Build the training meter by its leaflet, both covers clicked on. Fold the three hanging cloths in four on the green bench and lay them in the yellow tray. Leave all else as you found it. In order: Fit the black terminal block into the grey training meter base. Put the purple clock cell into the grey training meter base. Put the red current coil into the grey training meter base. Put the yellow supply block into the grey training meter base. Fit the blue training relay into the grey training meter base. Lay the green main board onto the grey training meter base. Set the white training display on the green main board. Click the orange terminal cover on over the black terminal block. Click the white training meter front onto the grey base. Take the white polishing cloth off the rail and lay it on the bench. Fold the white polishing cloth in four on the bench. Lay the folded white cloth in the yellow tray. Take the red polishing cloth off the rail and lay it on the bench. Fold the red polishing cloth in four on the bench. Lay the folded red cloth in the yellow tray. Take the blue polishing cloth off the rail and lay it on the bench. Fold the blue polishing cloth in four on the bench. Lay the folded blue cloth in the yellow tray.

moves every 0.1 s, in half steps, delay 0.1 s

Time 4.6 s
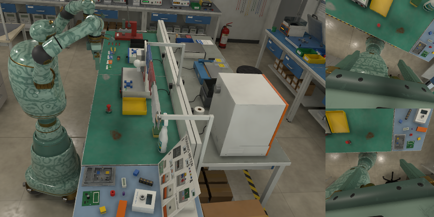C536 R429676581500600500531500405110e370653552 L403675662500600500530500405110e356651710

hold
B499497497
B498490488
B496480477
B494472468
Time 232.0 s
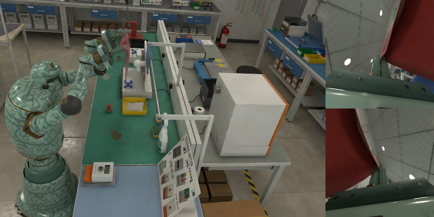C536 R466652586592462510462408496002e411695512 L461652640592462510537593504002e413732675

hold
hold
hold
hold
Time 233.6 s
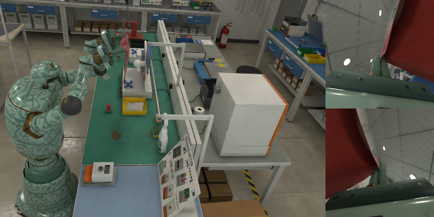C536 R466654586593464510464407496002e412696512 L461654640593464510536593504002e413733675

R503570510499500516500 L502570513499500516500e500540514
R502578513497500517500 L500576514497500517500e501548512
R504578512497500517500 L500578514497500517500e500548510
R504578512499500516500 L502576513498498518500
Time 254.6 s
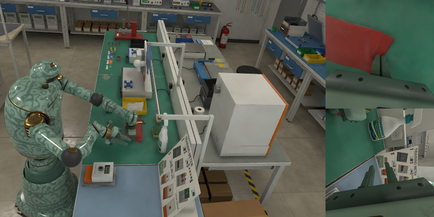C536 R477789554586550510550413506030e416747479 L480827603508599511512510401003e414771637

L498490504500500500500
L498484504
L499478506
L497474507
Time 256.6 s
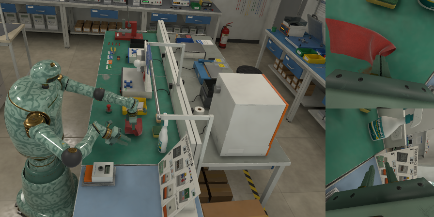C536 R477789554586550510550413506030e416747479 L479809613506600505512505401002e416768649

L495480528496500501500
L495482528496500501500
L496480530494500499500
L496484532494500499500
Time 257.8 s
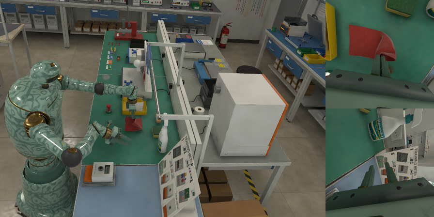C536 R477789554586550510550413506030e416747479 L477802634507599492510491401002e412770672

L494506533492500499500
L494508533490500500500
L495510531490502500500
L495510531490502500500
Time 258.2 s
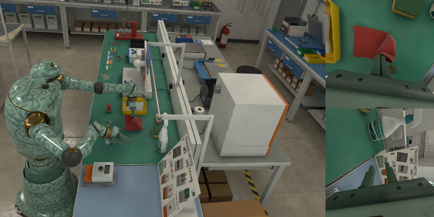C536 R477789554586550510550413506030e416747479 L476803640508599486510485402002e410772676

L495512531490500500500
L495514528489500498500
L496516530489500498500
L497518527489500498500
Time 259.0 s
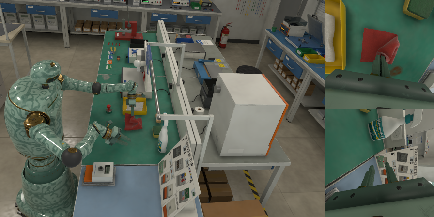C536 R477789554586550510550413506030e416747479 L475811652509595470508470405002e402779685

L498526518492500499500
L499528516492500499500
L498530511494500499500
L496534505
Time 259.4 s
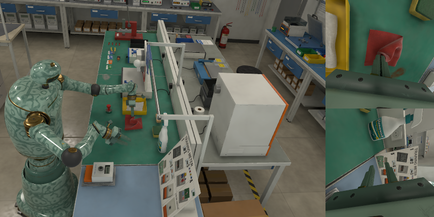C536 R477789554586550510550413506030e416747479 L474817656510593465508464407002e400784686

L498532501503500500500
L499526498
L500518497504500499500
L499510498
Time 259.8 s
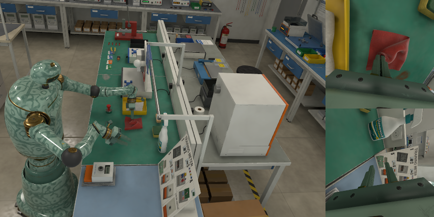C536 R477789554586550510550413506030e416747479 L474823656509594466508465407002e398786685

hold
hold
hold
L499498506
L498498511500500500510
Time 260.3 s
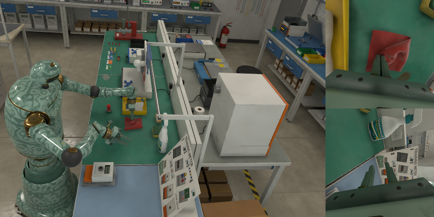C536 R477789554586550510550413506030e416747479 L474824656510594467508466406002e398787684

L498496514
L496494512498500501511
L496492512
L498492514500500500500
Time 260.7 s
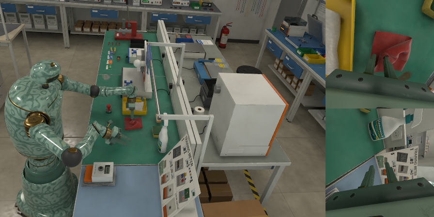C536 R477789554586550510550413506030e416747479 L474823658509594466508466406023e398786686

L499494513
L498496511
L498496511
L498496511
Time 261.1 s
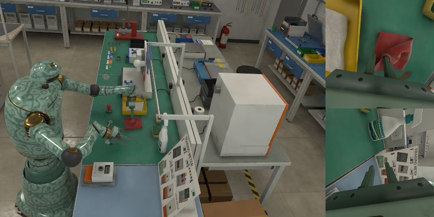C536 R477789554586550510550413506030e416747479 L473823661509594466508466406023e397786687

L498496511
L497494510500500500504
L496478508506500501500
L495462503511500502500
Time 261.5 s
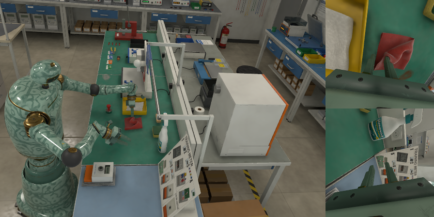C536 R477789554586550510550413506030e416747479 L473820664509594468508467406027e397784688

L495456493514500502500
L494462482515498504500
L494470470517498503500
L493476463516500501503
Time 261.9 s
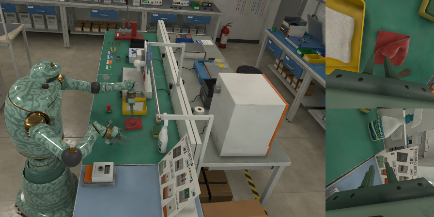C536 R477789554586550510550413506030e416747479 L472813661508597477510476403027e399781689

L494478460516500501500
L494480460514500502500
L495480459514500502500
L495480462514500502500
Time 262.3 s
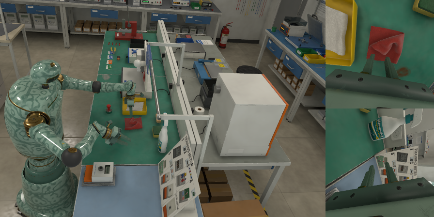C536 R477789554586550510550413506030e416747479 L471808652506599489510489401030e404776685

L495488476e513492484
L497494492503500500500
hold
hold
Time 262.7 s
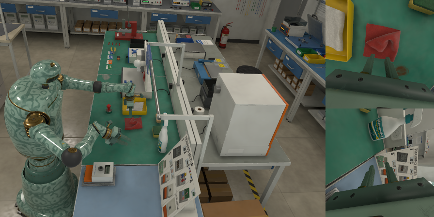C536 R477789554586550510550413506030e416747479 L471807649506600493510493401030e405775683

L500508497501492502504
L504516495503484500511
L505526494504476502500
L507532495504472502506
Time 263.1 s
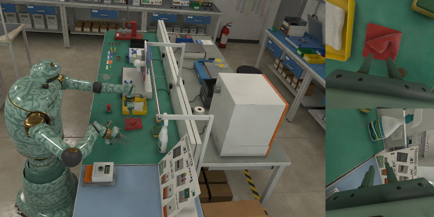C536 R477789554586550510550413506030e416747479 L471809648506600495518494402041e406775682

L507534495507468503500
L507534493507468503504
L505526494504476502500
L502518496503484500500
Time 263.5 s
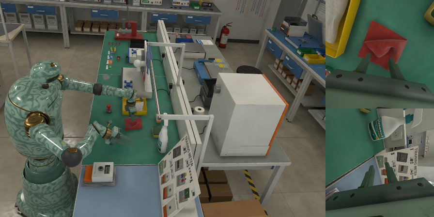C536 R477789554586550510550413506030e416747479 L473817647503600500539499408051e407777679

L502508499502492499500
L500502500
hold
L498498501500500500500
L498500501500498500503
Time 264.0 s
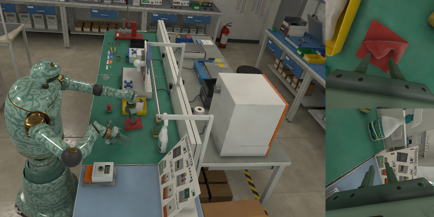C536 R477789554586550510550413506030e416747479 L473819647503600501544500410051e407778677

L500502500
L500508500500496503507
L501512502498492504500
L503516500498490504500
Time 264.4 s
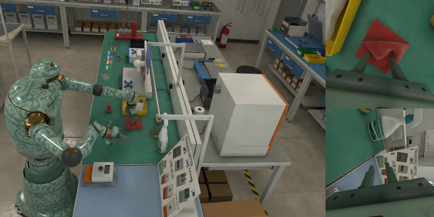C536 R477789554586550510550413506030e416747479 L473820647502600501546500411058e407778677

L501516502498492504500
L500518500
L500518500
L500518500
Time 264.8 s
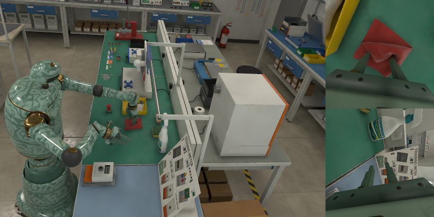C536 R477789554586550510550413506030e416747479 L474824647500600500550500414058e408778675

L498512501
L499508498
hold
hold
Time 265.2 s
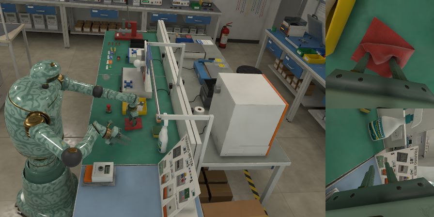C536 R477789554586550510550413506030e416747479 L474826647500600500550500414058e407780675

hold
L498500501500498500492
hold
L498498501500500500500
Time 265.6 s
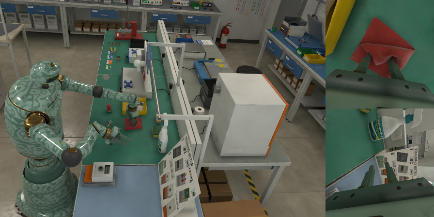C536 R477789554586550510550413506030e416747479 L474827647500600500551500414050e407780675

hold
L500498500500500500494
hold
hold
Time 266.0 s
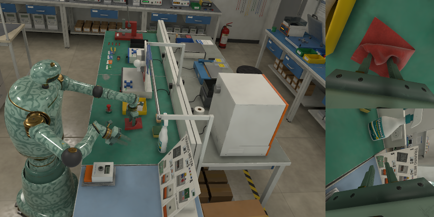C536 R477789554586550510550413506030e416747479 L474826647499600500551500414044e407780675

hold
L498498501500500500494
hold
hold
hold
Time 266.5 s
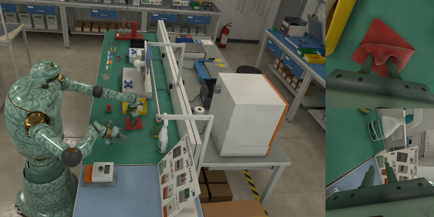C536 R477789554586550510550413506030e416747479 L474826647499600500551500414038e407780675

L499500498500500500494
hold
hold
hold
L498498501500500497494
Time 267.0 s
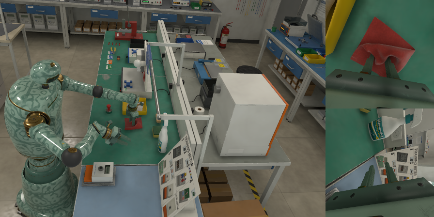C536 R477789554586550510550413506030e416747479 L474827647499600500551500414032e407780674

hold
L500498500500500500500
hold
L499500498500500500494
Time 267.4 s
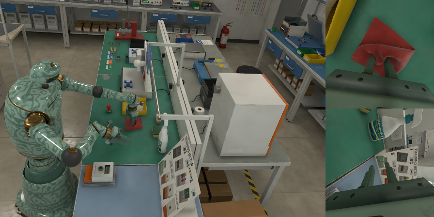C536 R477789554586550510550413506030e416747479 L474826647500600500551500414026e407780675

hold
L498498501
hold
L500498500500500500494
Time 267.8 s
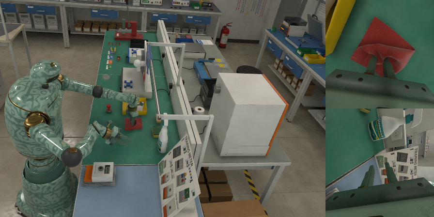C536 R477789554586550510550413506030e416747479 L474826647500600500551500414020e407780675

hold
hold
hold
L498500501500500500495
hold
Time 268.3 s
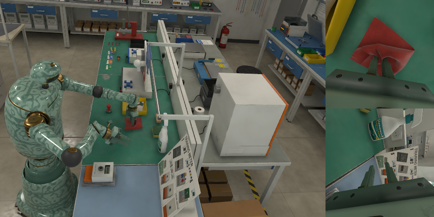C536 R477789554586550510550413506030e416747479 L474826647500600500551500414007e407780675

hold
hold
L500498500500500500495
hold
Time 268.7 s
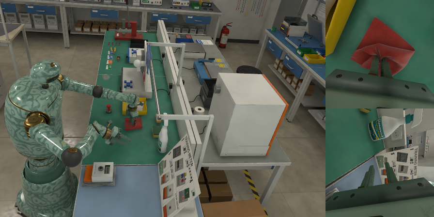C536 R477789554586550510550413506030e416747479 L474826647500600500551500414003e407780675

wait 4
L498496501
L500490500
L501484502
L502480503
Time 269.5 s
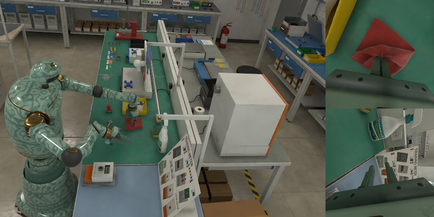C536 R477789554586550510550413506030e416747479 L474826647500600500551500414003e407779675

L503480505
L505482507500498500500
L506482508
L509482509500498500500
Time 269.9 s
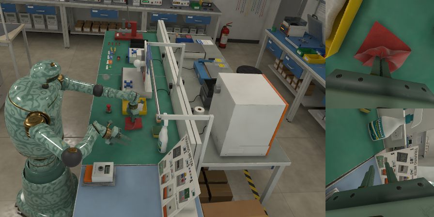C536 R477789554586550510550413506030e416747479 L475822648500600500551500414003e408777675

L509484509500496500500
L509484509
L506486508
L505490507500498500500
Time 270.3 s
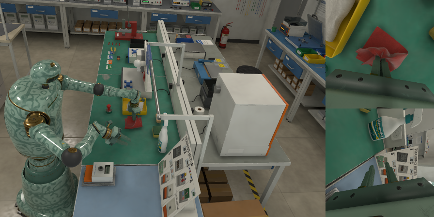C536 R477789554586550510550413506030e416747479 L477819650500600500553500415003e409775675

hold
hold
hold
hold
hold
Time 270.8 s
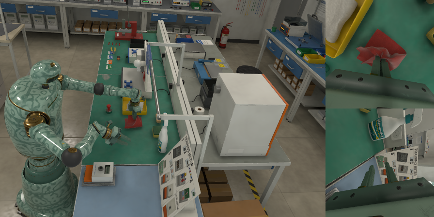C536 R477789554586550510550413506030e416747479 L478818651500600500554500416003e410774675

L492504496500502500500
L489510491
L486514490500504500500
L486514490500504500500
L487514489500504500500
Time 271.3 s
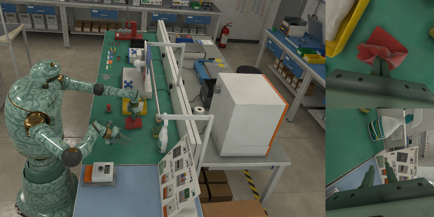C536 R477789554586550510550413506030e416747479 L476820649500600500552500414003e408776676

L489516491
L491518494
L493518497500500500513
L496510498
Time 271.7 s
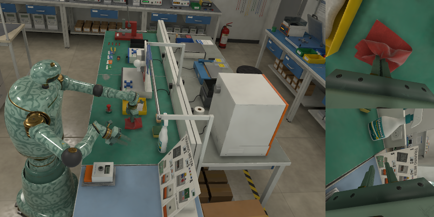C536 R477789554586550510550413506030e416747479 L474824648500600500551500414003e407779676

L499500498500500500515
L499494498
L498494501500500500510e499506498
L498496501
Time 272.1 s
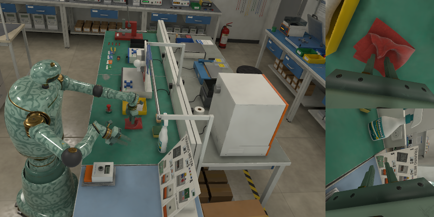C536 R477789554586550510550413506030e416747479 L473824647500600500551500414036e407779676

L499496498
L499488498
L498482497
L497480495
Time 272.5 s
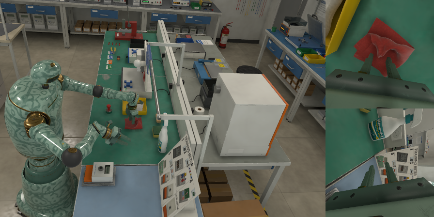C536 R477789554586550510550413506030e416747479 L473822647500600500551500414036e407779676

L497480495
L495480496
L495482496
L496488498
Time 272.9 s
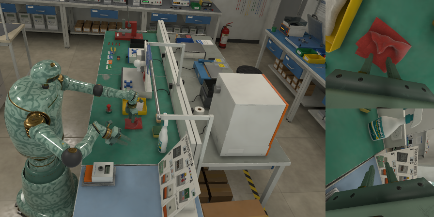C536 R477789554586550510550413506030e416747479 L473819646500600500551500414036e408778676

hold
L500498500
hold
L500498500500502500500
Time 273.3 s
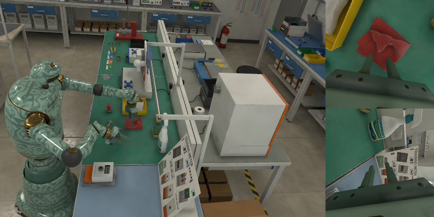C536 R477789554586550510550413506030e416747479 L473817646500600500551500414036e408777677

L498500501502510499500
L498500501502518499496
L500500503502526499500
L501500502503532500500
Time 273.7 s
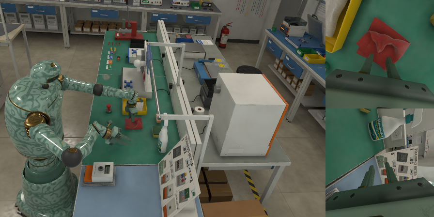C536 R477789554586550510550413506030e416747479 L472818646500600501545501411032e408777677

L501500502504536499497
L501500502504538499495
L500500503503538500500
L500500503503538500500
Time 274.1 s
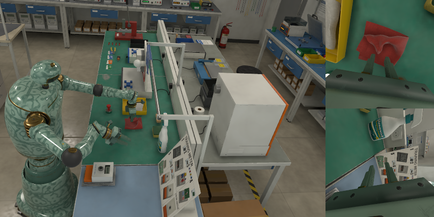C536 R477789554586550510550413506030e416747479 L473818647501600503521503402027e408778676

L500500503504536499500
L501500502504536499495
L501500502503536500500
L500500503503536500500
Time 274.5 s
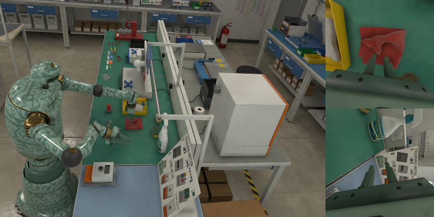C536 R477789554586550510550413506030e416747479 L473818647502600505494505400022e408778676

L500502503504538499500
L500502503504538499495
L501500502503536500500
L501498502503536500500e497510495
